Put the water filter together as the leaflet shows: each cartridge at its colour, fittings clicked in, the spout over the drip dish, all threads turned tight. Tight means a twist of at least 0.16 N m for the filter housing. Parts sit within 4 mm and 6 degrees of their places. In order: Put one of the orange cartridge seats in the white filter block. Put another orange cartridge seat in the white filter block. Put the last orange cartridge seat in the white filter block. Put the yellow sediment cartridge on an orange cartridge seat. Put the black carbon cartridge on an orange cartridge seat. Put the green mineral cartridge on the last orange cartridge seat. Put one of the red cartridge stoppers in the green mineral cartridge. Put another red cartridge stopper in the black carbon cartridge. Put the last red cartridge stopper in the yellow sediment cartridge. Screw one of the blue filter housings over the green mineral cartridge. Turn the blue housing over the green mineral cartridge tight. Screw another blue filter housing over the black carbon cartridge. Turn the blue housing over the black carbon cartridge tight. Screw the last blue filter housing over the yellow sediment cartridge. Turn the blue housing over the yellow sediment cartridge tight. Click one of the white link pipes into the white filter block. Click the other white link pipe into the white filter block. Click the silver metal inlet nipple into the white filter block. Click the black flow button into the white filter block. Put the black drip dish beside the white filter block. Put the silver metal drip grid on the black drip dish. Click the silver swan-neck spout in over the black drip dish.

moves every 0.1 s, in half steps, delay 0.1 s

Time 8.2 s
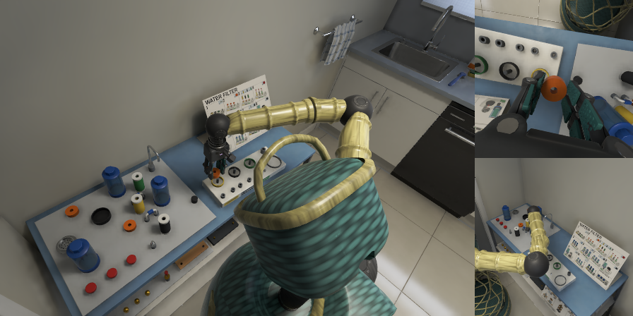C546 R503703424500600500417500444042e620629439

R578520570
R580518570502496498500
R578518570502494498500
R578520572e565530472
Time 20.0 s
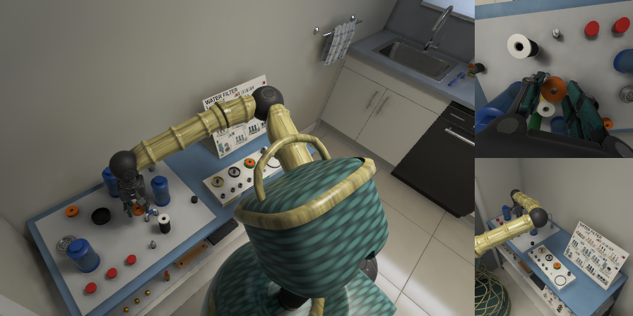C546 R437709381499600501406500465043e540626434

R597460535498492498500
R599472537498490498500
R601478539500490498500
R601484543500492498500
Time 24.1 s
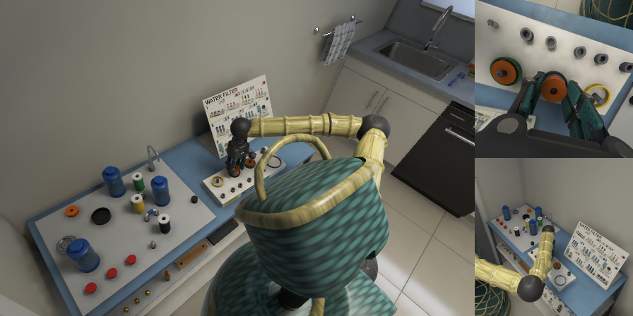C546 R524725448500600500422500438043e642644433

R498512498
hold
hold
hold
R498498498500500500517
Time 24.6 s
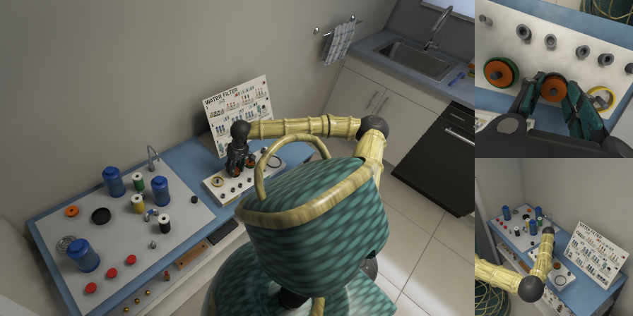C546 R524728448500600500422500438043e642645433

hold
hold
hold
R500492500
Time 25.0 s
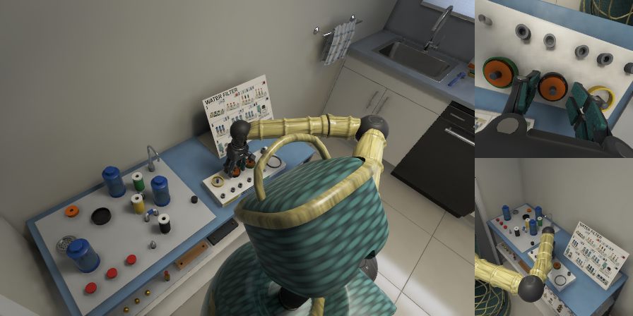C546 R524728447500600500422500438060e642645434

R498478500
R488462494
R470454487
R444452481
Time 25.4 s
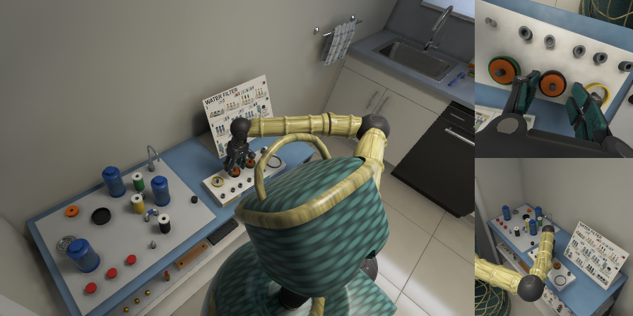C546 R523723447500600500422500438060e641643433

R423450472
R411454468e417472526
R405458465e409478526
R405462465e407476522
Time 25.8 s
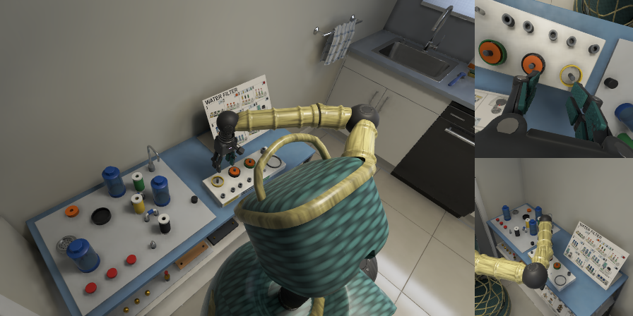C546 R508713441500600500422500438060e627636438

R405466465e406474518
R403466463e404480515
R403468463
R403470463
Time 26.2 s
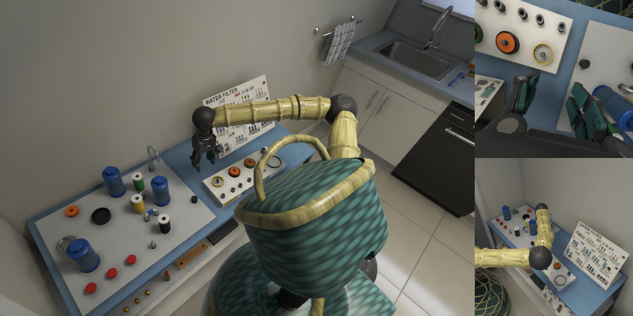C546 R486704434500600500422500438060e606631442

R403468463
R403468465
R405470465
R403472465
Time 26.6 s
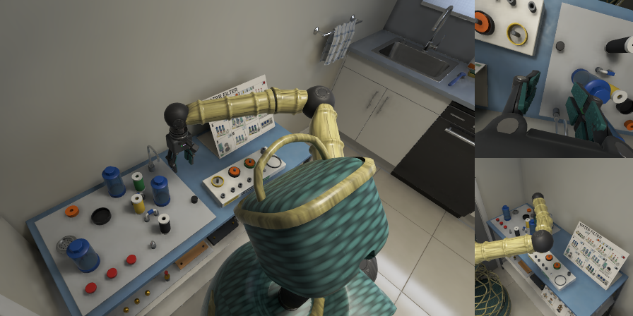C546 R465698426500600500422500438060e583626442

R401474463e398490485
R401476463e402496483
R401480463
R401484463
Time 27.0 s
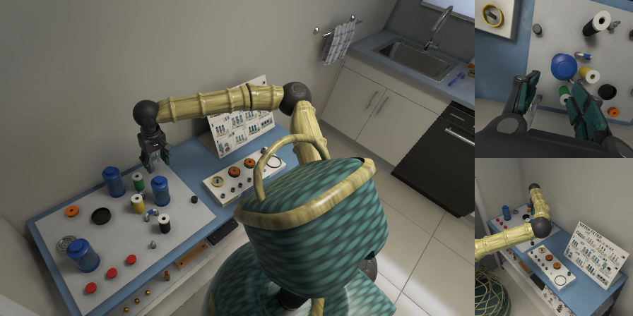C546 R443692418501600500422500438060e561623439

R399488463
R399494463
R399500463
R399506463
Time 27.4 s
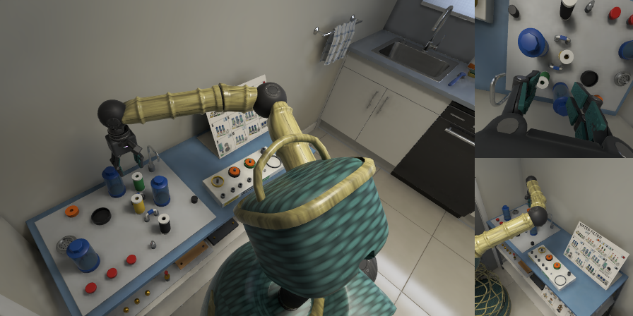C546 R421689409501600500422500438060e539622432

R399516463
R403528463
R405538465
R409548468
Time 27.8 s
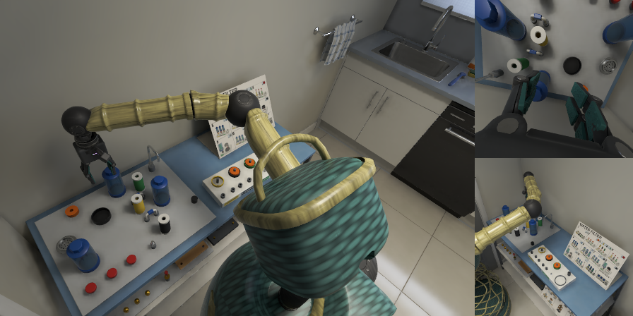C546 R401691402501600500422500438060e517626422

R415558470
R419566472
R425574474
R437576478
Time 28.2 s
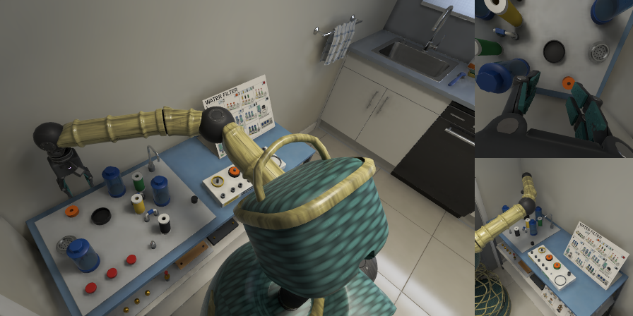C546 R379704394501600500422500438060e498636410

R452572485
R468564489
R482552494
R492538498
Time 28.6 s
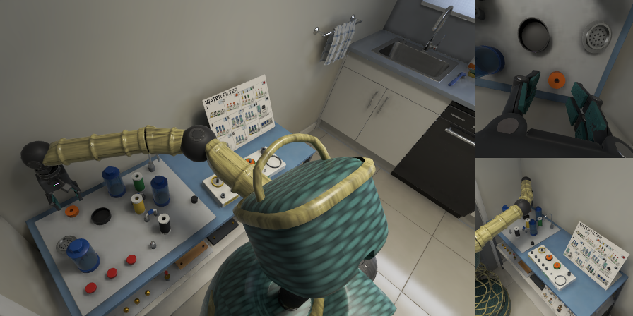C546 R368720390500600500422500438060e487647400

R498524502
R500516502
R500510500
hold
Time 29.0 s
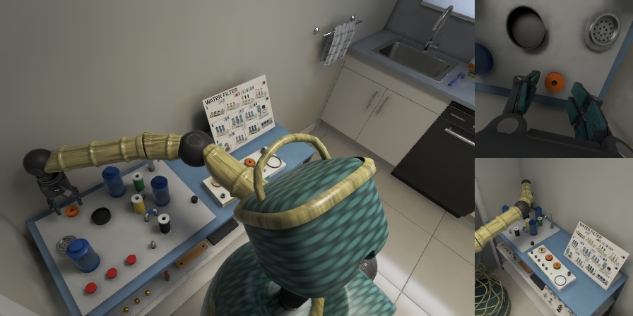C546 R367726389500600500422500438060e486650399

hold
hold
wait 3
R502500500
hold
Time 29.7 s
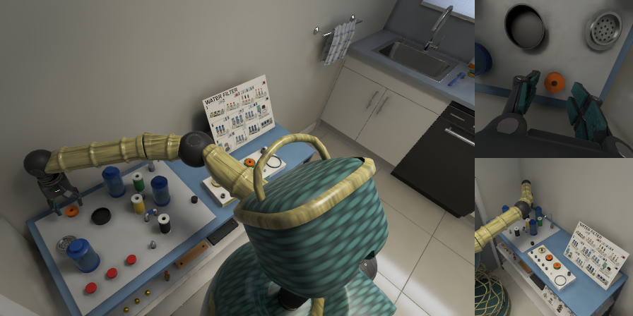C546 R367726389500600500422500438060e486651399

hold
hold
R498518500
R496536498
R496538498
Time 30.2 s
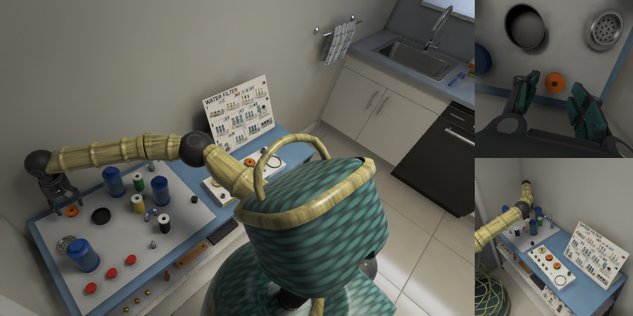C546 R367728389500600500422500438060e486652399

R500528498
R502516500500500500500
R500508502
R500504500
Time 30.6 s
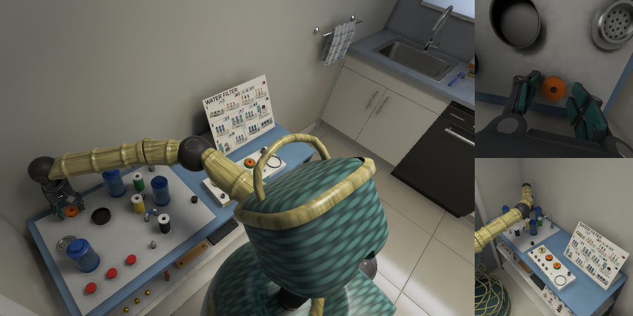C546 R366734389500600500422500438060e485655399

hold
hold
R500500500500500500469
hold
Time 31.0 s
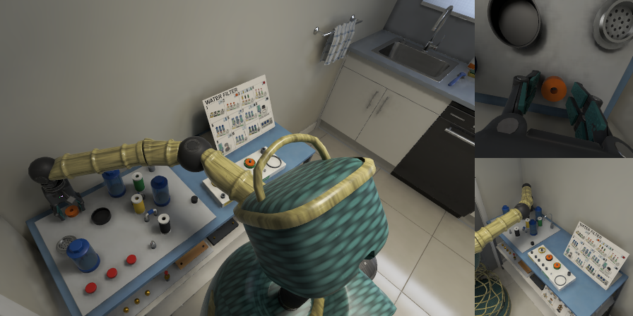C546 R366735389500600500422500438060e485656399

hold
hold
hold
hold
R500484500
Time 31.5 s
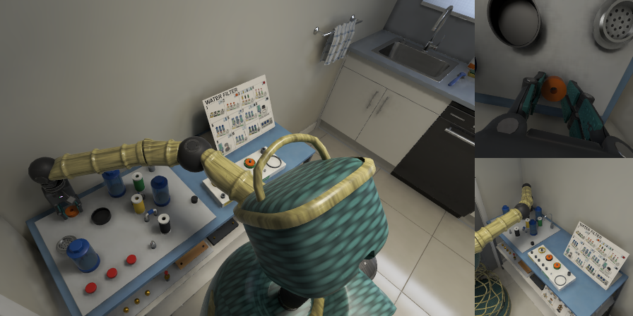C546 R366735389500600500422500438041e485656399

R502466500
R506448502
R514434504
R528420509
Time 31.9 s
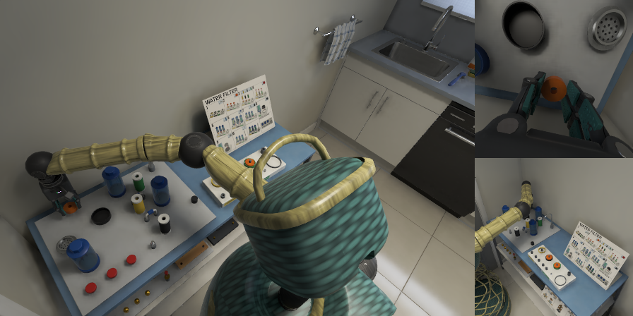C546 R367727389500600500422500438041e486652400

R544410513
R558412518
R567422520
R575432524
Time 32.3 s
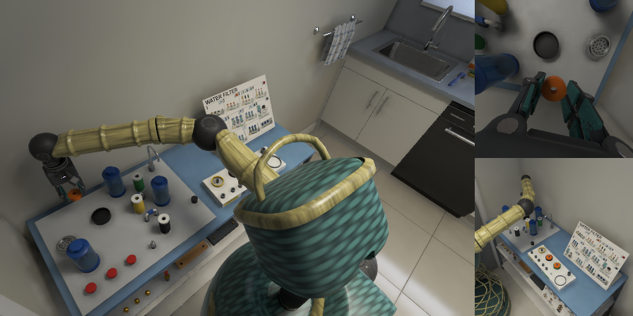C546 R378708393499600501422500438041e495640408

R581438526
R587446526
R591452526e583456546
R593456528
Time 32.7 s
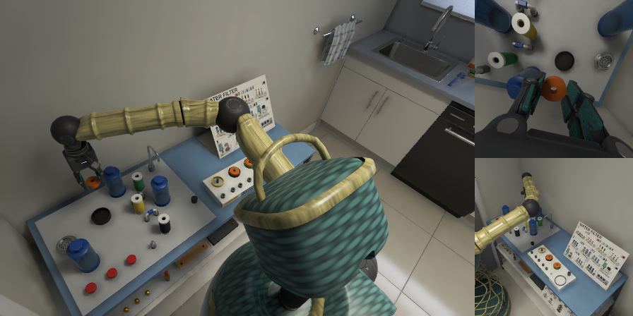C546 R396695398499600500422500438041e512629420

R595462529
R597468531
R599474531
R599482531
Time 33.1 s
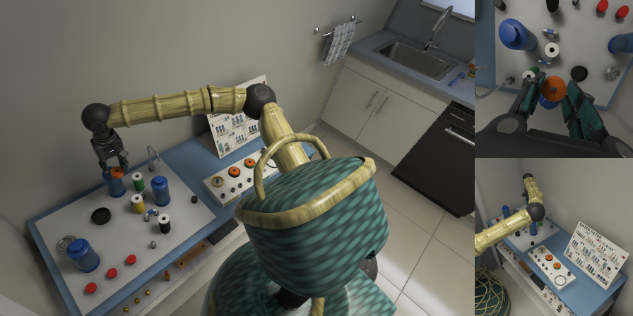C546 R417687405499600500422499438041e533622429

R601490531
R603498533
R601504533
R601512531
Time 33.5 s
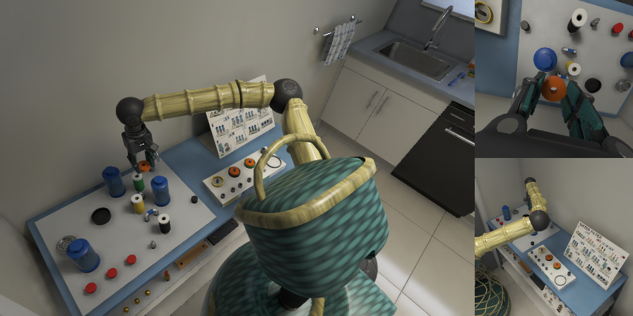C546 R439685412499600500422499438041e555619437

R599518531
R599526531
R597532531
R593538528e594528510
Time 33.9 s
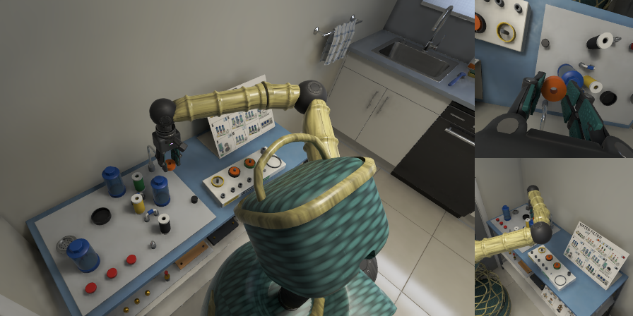C546 R461690419499600500422500438041e577621441

R591542526e592532506
R591546526e592530502
R589546528e590528498
R587548526e588528494
